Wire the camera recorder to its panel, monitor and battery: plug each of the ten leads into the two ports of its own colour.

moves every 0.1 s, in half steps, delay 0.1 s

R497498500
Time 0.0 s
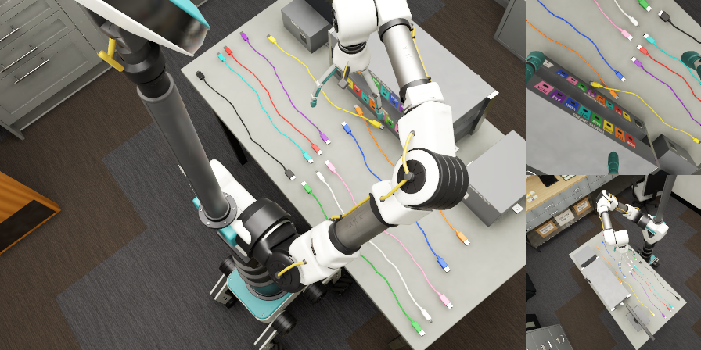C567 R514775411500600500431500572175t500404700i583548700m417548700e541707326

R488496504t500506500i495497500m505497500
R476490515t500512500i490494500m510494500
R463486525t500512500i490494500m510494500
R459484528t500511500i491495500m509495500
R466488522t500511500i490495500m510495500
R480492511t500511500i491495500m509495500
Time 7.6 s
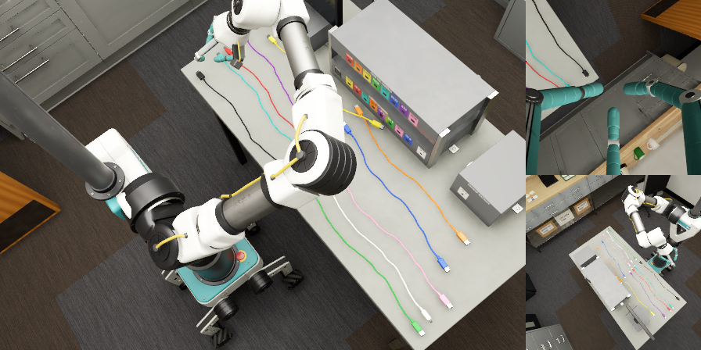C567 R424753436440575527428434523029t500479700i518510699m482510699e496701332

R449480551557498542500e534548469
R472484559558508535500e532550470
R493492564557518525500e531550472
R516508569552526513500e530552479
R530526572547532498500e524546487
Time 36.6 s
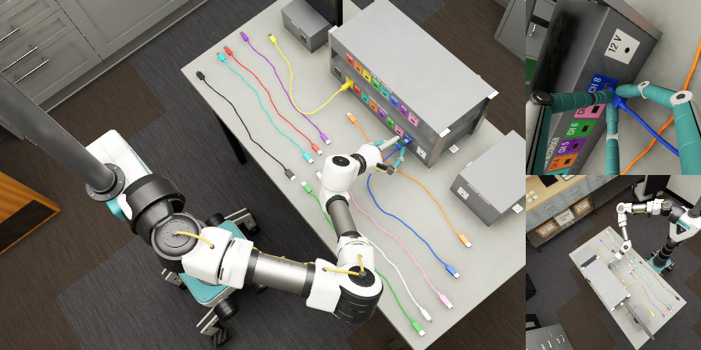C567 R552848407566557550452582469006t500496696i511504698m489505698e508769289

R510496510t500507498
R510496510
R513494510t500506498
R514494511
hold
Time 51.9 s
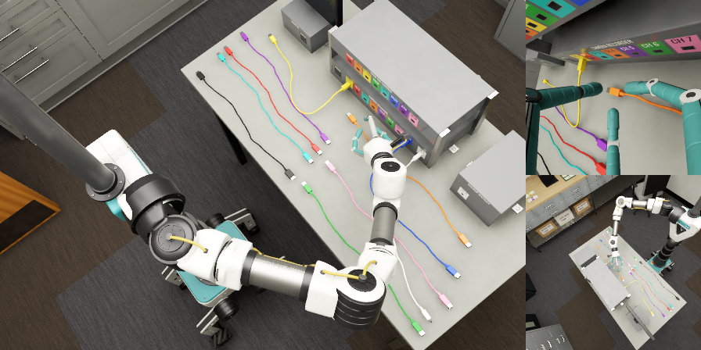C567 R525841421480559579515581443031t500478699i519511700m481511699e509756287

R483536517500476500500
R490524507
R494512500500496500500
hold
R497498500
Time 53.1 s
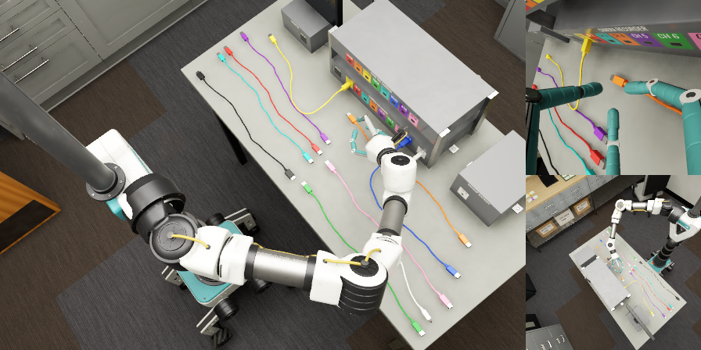C567 R524839419475560576519580443031t500478699i519511700m481511699e510754288

R527432414475500492500e483458443
R528446409473500493500e479472445
R527462414476500493500e481490451
R521478428
R515488445492498497500
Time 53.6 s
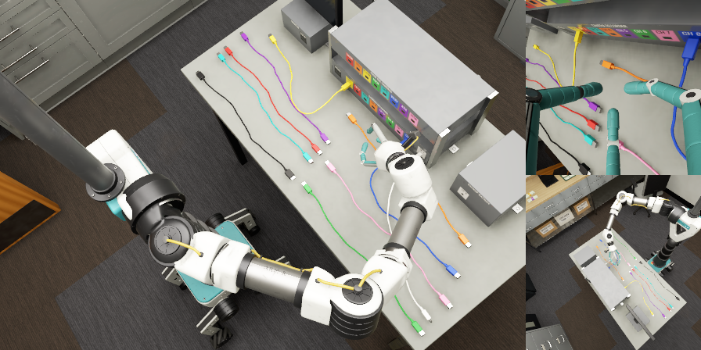C567 R531828400479573565523569431031t500478699i519511700m481511699e505748276

R508494469
hold
hold
hold
hold
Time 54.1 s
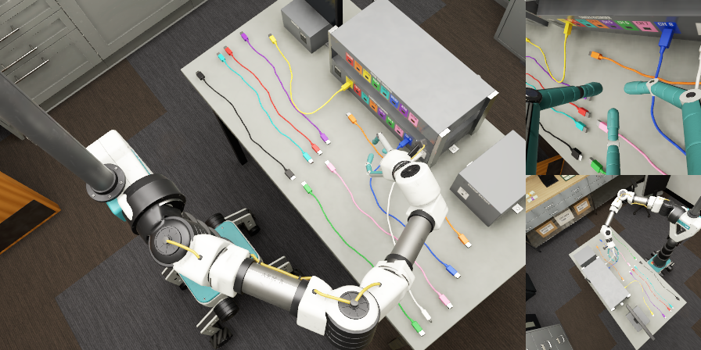C567 R533828395479574563524567430031t500478699i519511700m481511699e505748274

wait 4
R494498500
hold
hold
R497496500
hold
R499490499500504500500t500502499i497498499m502499499
R501478493501512501500t500507498i491495497m508496498
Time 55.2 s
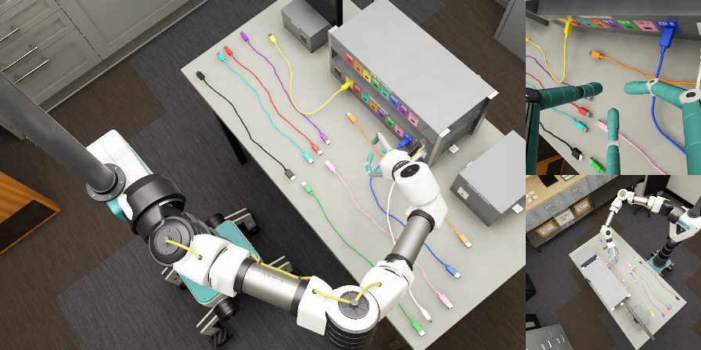C567 R532827394479574563524567430030t500479699i519511699m481511699e504748274

R508466491508524503500t500501500i498499499m501499500
R518458496521534504500t500498501i503502501m498501501
R530466510534542506500
R538480527547550504500
R535500535547558501500
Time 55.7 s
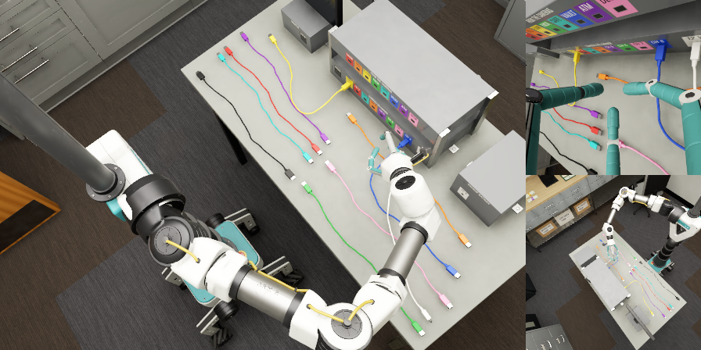C567 R538820397494561579505579439029t500479699i518511699m482510699e500752264

R524514532537568497500
R510518527525576494500
R494518523517580494500e499530501
R484516521510582496500e516530530
R480518520506582497500e533532561
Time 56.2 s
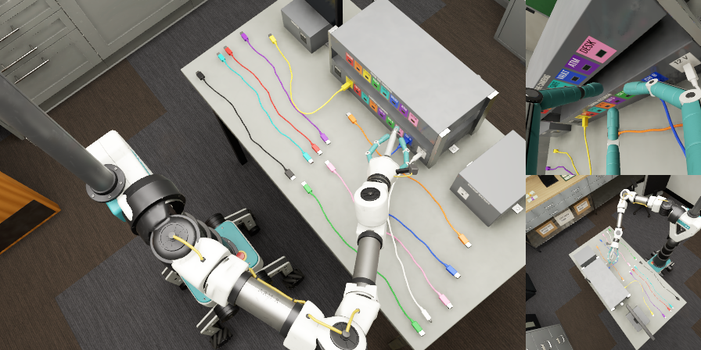C567 R545823403540544580480590461029t500479699i518511699m482510699e498760262

R477520517501582499500
R476520516500582500500
R473520516497582503500
R475520514496582504500
R475520514494582506500
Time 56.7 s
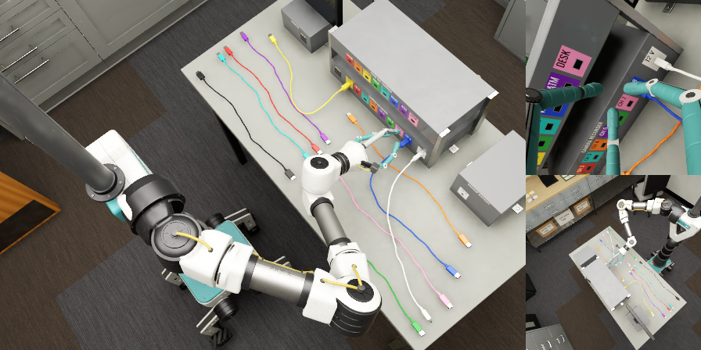C567 R544828403578546543459589479029t500479699i518511699m482510699e508769289

R473520513494584509500e515550678
R472520511496584510500e500548670
R473518510499582513500
R476524510500580514500e482524646
R479528507501580513500e486466644
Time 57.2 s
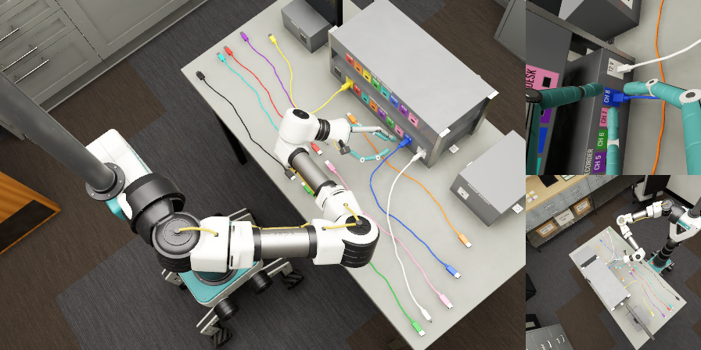C567 R539835401583554486447584510029t500479699i518511699m482510699e509779324

R483532506503578511500e486434639
R487534504503574508500e481440619
R490538501503562508500e478468588
R492538500503544506500e479486567
R494530500503526503500e486490540
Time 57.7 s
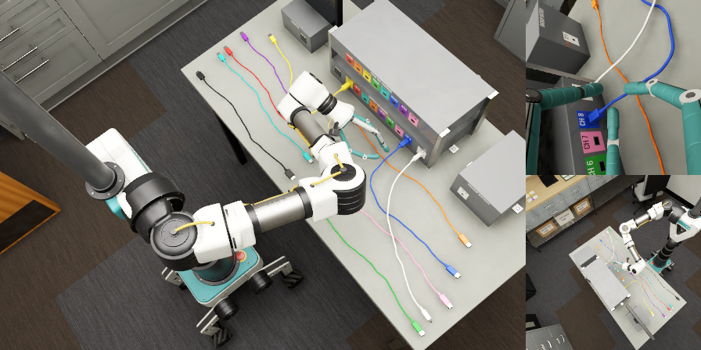C567 R536843400565559452453581535029t500479699i518511699m482510699e504769349

R497516500501512501500e493492521
hold
hold
hold
hold
R493488501500492500500t500499500i501500500m499501500e504480496
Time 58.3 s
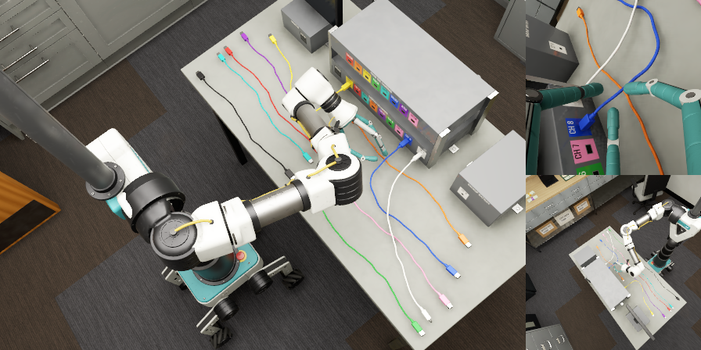C567 R536845400563559450454581537029t500479699i518511699m482510699e504768351

R490480501500480500500e510456493
R487472504500464500500t500499500e514426489
R484472504500450500500e518422473
R482476504500438500500e521434456
R479484507500430500500e525460432
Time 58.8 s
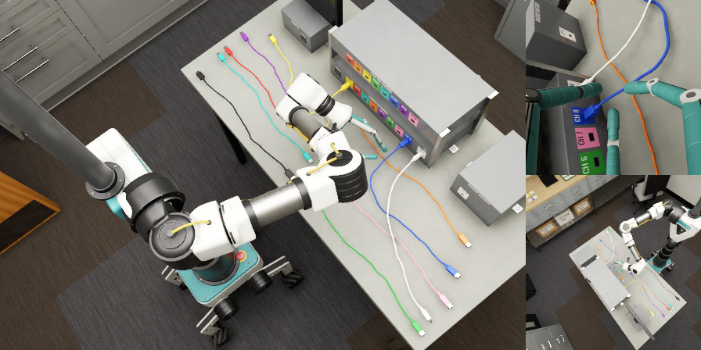C567 R535841402573559466447581526031t500478699i519511699m481511699e507755347

R480488509500426500500e527474416
R482492510500424500500e524480414
R483494511500424500500e524504391
R483496511500424500500e521530368
R486496511500424500500e515546346
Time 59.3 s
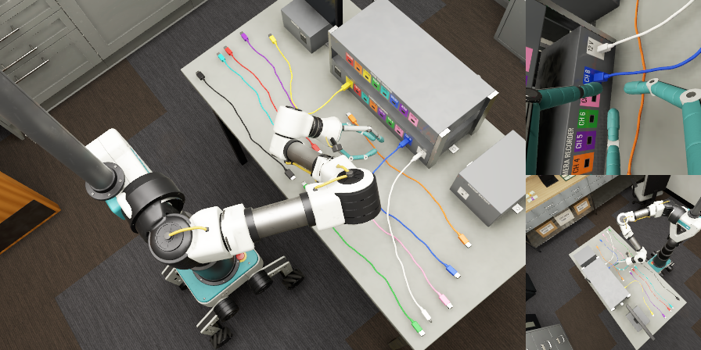C567 R531839407579559514441580490031t500478699i519511699m481511699e512753327

R487494510501424499500e504548337
R490492513501424499500e494528344
R492492514501424499500e487504357
R492492517501422499500e481486371
R493494516501422499500e478476386
